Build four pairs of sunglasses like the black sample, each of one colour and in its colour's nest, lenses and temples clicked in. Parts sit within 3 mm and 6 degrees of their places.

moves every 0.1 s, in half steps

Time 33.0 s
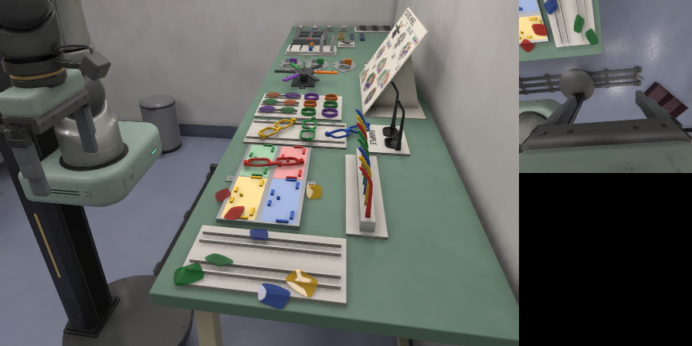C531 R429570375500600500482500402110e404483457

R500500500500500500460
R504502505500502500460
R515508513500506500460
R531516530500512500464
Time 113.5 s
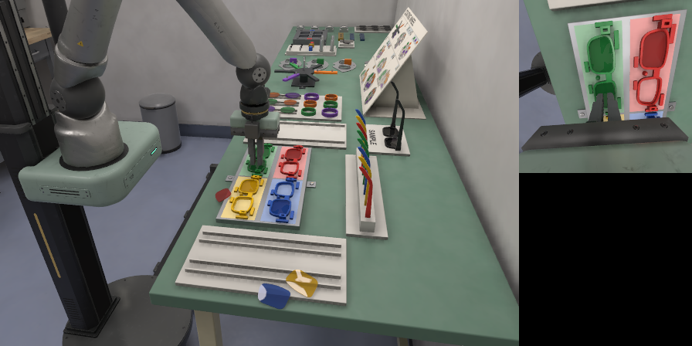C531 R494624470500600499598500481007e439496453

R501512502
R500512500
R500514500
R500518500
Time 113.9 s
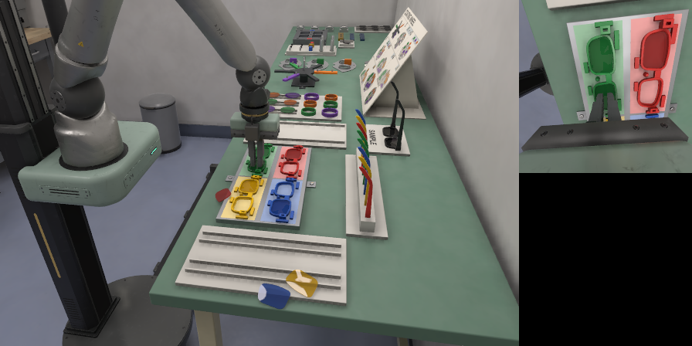C531 R494625471500600500598500481007e440496453

R500520500
R500522500
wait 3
R500508500
R501494493
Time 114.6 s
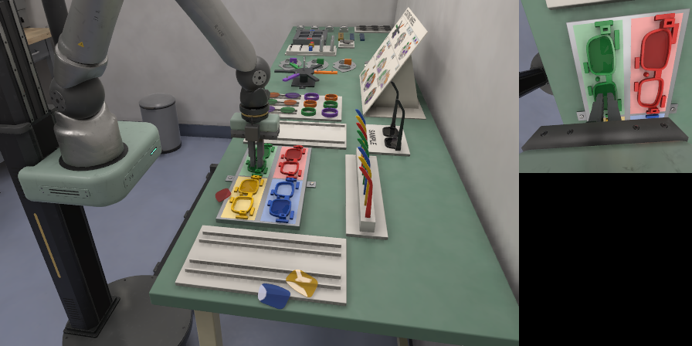C531 R494625471500600500598500481007e440496453

R502476471501502502500
R504464443501504502540
R505474416501504502540
R508490399499506503540
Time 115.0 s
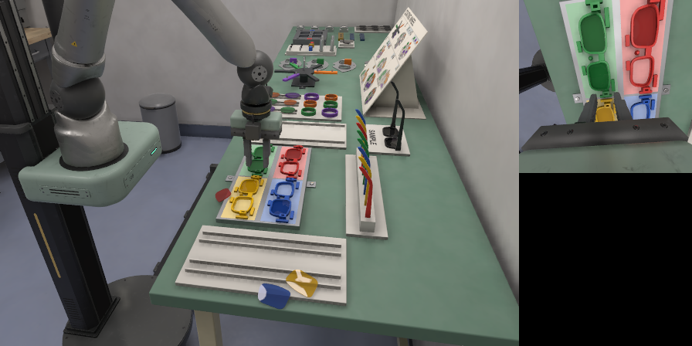C531 R495619459499600500598501479046e435495448

R510498392499506503512
R509500390499506503500e492516449
R507502391499506503500
R507502391499506503500
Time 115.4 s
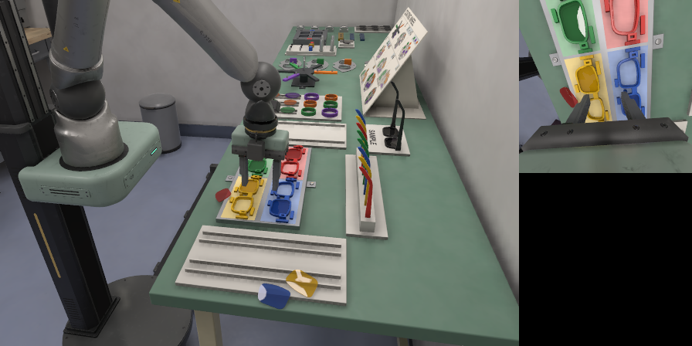C531 R497619434496600500597503475058e433498437

R508502393499506503500
R510502392500506500500
R510502392498506501500
R508500393499508503500
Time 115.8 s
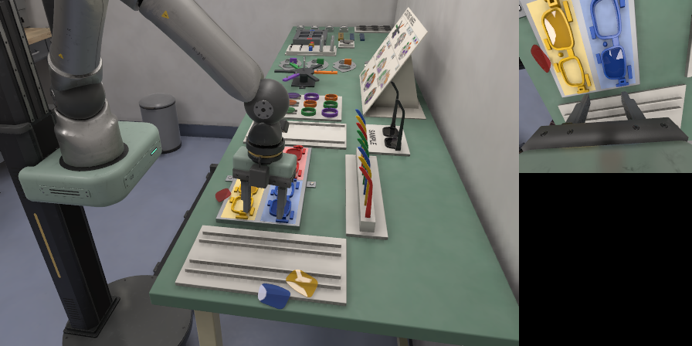C531 R498620410495600500595505470058e433504427

R508502393499508503500
R507502391499506503500
R510502392499506503500
R508502393499506503500
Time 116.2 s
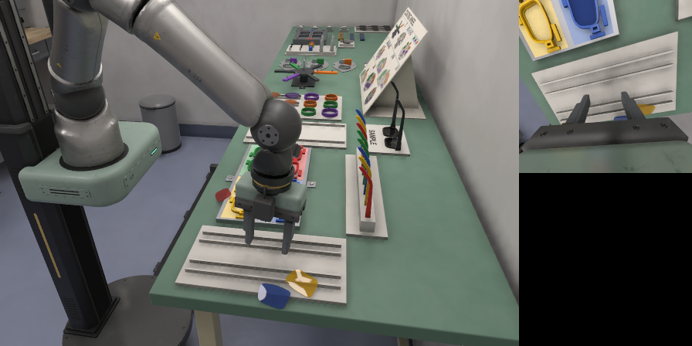C531 R500620386493600500593507465058e434513417

R507500400499506503500
R507500411
R506502436498504501500
R504502461
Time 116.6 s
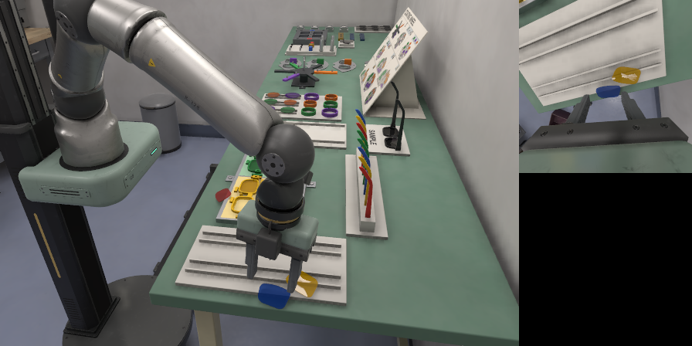C531 R501620366491600501592509461058e437523409

R503500483
hold
hold
hold
